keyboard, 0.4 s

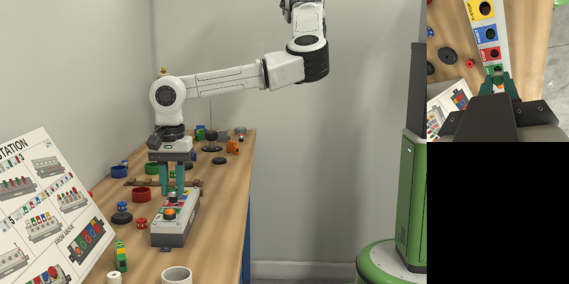R -104 351 1003, 0 100 0, 99 0 -12, 26. Base. Camera 459, -1 23 97, 100 3 0

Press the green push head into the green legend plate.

> f21 x26
